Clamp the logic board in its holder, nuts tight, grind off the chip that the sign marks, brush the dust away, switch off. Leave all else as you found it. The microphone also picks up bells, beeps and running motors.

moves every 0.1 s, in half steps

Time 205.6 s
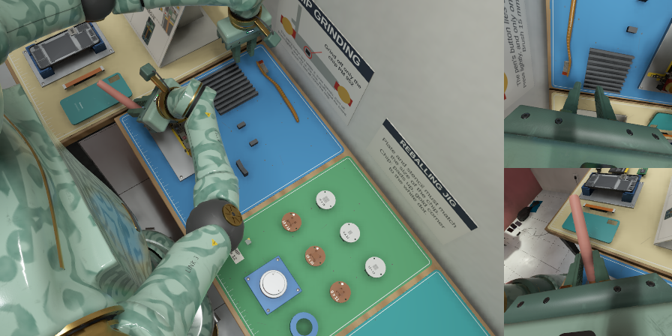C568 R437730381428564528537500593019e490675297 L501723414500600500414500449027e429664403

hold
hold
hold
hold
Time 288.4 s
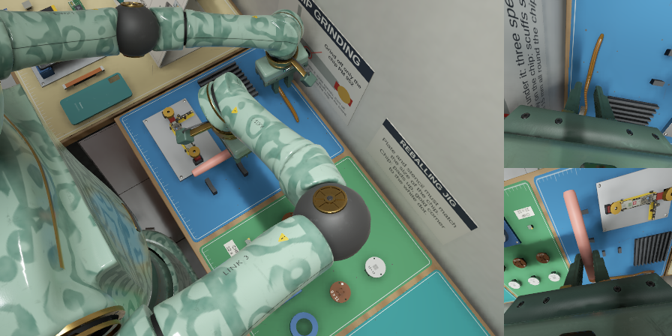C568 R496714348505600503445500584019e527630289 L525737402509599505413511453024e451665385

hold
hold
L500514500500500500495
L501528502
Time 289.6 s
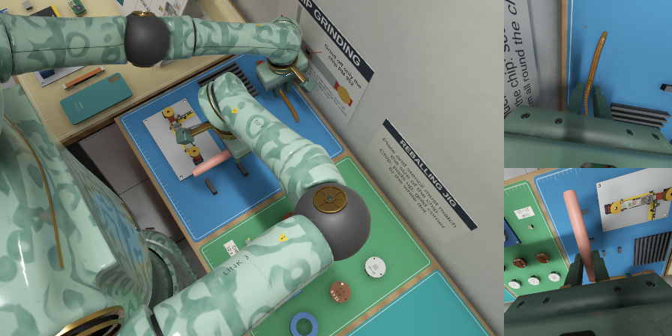C568 R496714348505600503445500584019e527630289 L526744403509599505412510453019e456663378

hold
L500502500
L500506500
L499508498
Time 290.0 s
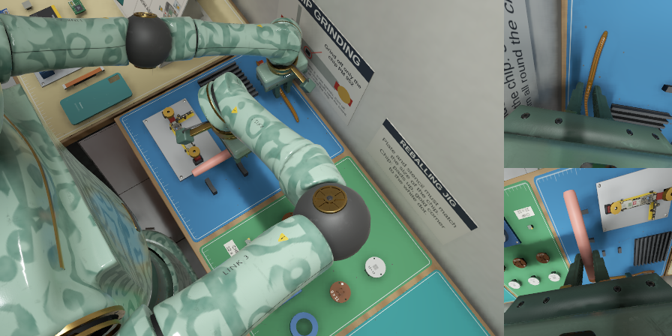C568 R496714348505600503445500584019e527630289 L526745403509599505412510453019e457662377

L500508500
L500508500e526482472
L499500498e494506506
Le481516520
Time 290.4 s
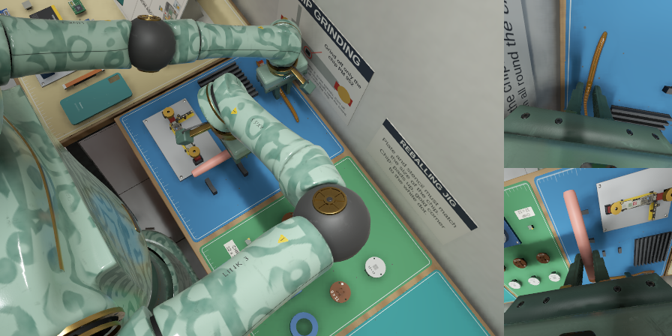C568 R496714348505600504445500584019e527630289 L526745402509600505412510453019e460661375

hold
hold
hold
hold
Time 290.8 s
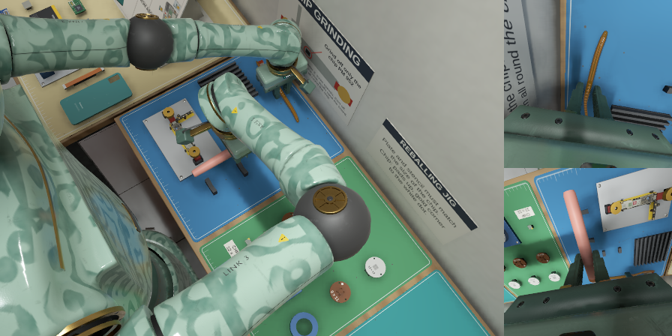C568 R496714348505600503445500584019e527630289 L526745403509599505412510453019e458662376

hold
hold
L500498500500500500494
hold
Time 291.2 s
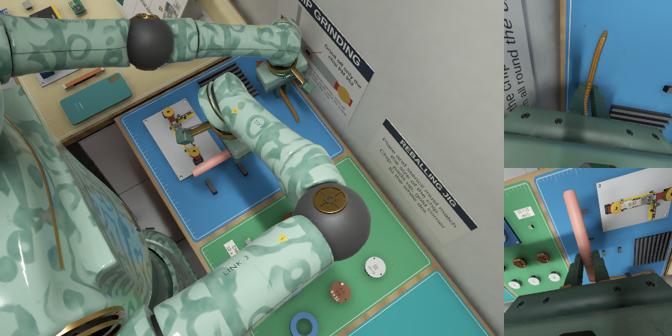C568 R496714348505600503445500584019e527630289 L525745403509599505412510453013e458662376

hold
hold
L496498497498500501500
L495498496497500504500
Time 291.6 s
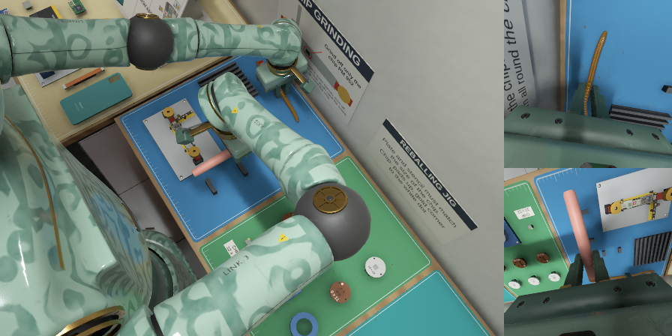C568 R496714348505600503445500584019e527630289 L525745403508600504412509453013e458662376

L492500498498500505500e520482478
L494498497e515486482
Le505494493
hold
